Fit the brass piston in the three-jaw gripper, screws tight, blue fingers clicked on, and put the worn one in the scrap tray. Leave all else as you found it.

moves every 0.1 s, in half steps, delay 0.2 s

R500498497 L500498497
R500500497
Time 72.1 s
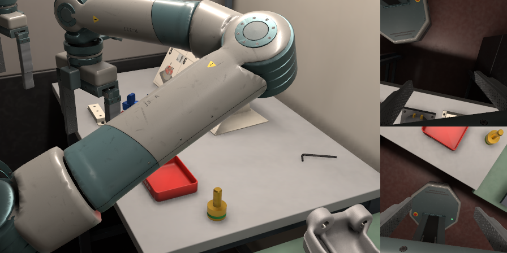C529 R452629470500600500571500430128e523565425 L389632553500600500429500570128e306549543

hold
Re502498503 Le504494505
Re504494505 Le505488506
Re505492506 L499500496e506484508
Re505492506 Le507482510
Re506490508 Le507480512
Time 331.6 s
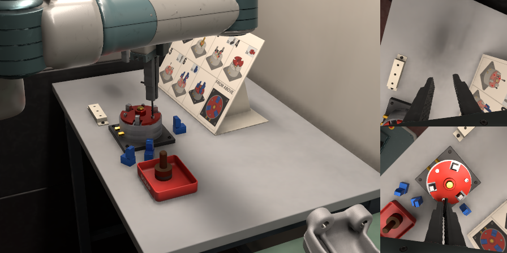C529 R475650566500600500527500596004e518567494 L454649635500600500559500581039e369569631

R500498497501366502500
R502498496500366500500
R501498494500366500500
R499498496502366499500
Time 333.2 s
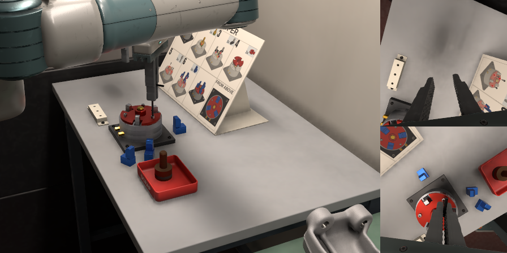C529 R475650566500600500489500401004e518563494 L454649635500600500559500581039e369569631

R499498496500366500500
R500498497500366500500
R500498497500366500500
R499498498500368500500
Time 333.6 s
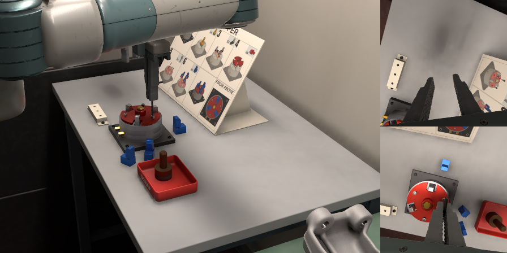C529 R475650566500600500558500419004e517563494 L454649635500600500559500581039e369569631

R498502497500402500500
R498508497500450500500
R499510496500520500500
R500506497500580500500e498506501
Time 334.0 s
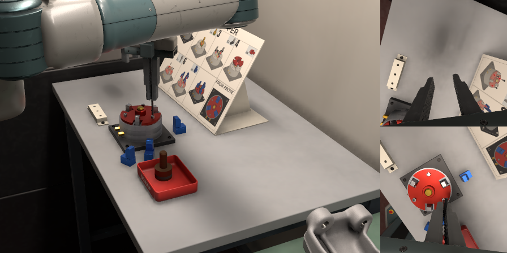C529 R475650566500600500599500487004e517564495 L454649635500600500559500581039e369569631

R500502497500618500500
R500500497500632500500
R500500497500636500500
R499500496502636499500
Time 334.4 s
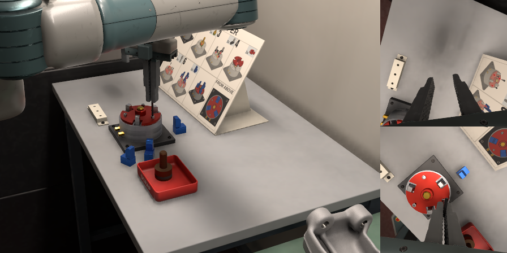C529 R475651566500600500582500443004e517564495 L454649635500600500559500581039e369569631

R499500496502638499500e500502500
R499500496500638500500
R500500497500638500500
R499500496500636500500
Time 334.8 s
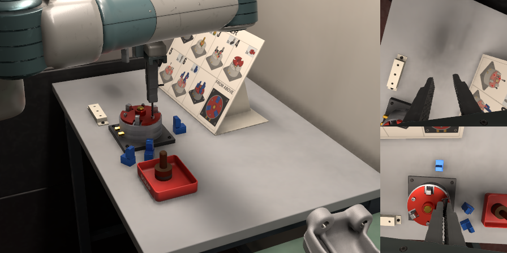C529 R475651566500600500512500401004e517564494 L454649635500600500559500581039e369570631

R499500496500636500500
R499498496500636500500
R499498496500636500500
R499498496500638500500
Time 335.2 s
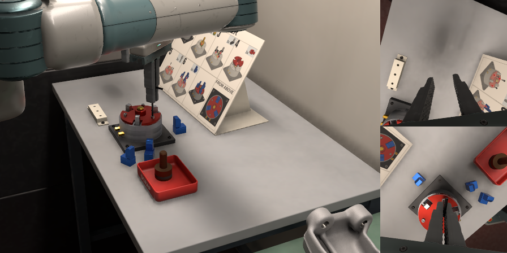C529 R475652566500600500434500425004e518566494 L454649635500600500559500581039e369570631

R499498496500638500500
R499498496500638500500e498506501
R499498496500636500500
R498498497500636500500
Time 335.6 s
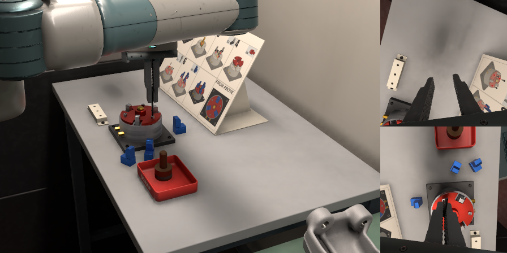C529 R475652566500600500400500501004e518567494 L454649635500600500559500581039e369570631

R498498497500636500500
R498498497500636500500
R498498497500636500500e498506501
R499498498498638501500
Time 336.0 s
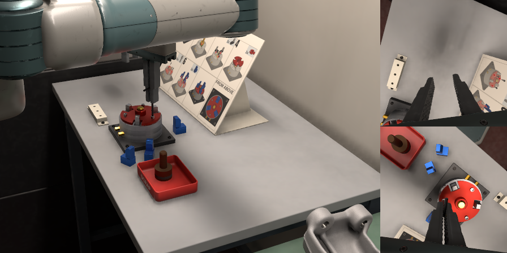C529 R475652566500600500426500568004e518568494 L454649635500600500559500581039e369569631

R499498498498638501500
R499500498498636501500
R498500497500636500500
R499500496500608500500
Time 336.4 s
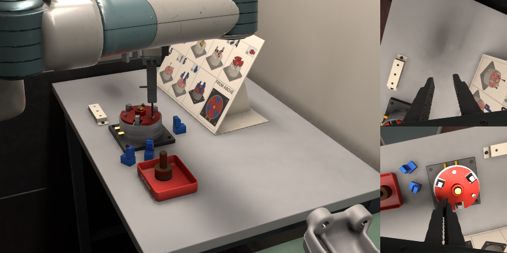C529 R475652566500600500513500599004e518569494 L454649635500600500559500581039e369569631

R499498496500562500500
hold
hold
hold
